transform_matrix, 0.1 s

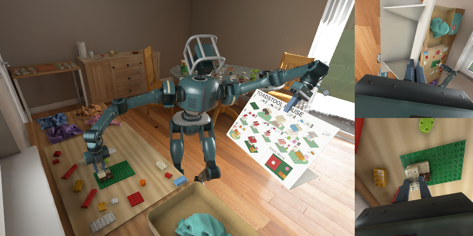R 457 -608 82, 0 1 -100, -45 89 1, 25. L 542 279 430, 13 -48 -87, 24 -83 50, 3. Base. Camera 1244 -352 828, -85 15 -50, 15 99 3
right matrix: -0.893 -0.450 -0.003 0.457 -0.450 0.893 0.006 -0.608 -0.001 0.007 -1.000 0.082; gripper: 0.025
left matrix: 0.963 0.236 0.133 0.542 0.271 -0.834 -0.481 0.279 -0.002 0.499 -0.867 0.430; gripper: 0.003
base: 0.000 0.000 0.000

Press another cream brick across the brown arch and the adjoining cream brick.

right matrix: -0.893 -0.450 -0.002 0.457 -0.450 0.893 0.006 -0.607 -0.001 0.006 -1.000 0.080; gripper: 0.014
left matrix: 0.963 0.235 0.134 0.541 0.271 -0.831 -0.485 0.279 -0.002 0.503 -0.864 0.431; gripper: 0.000
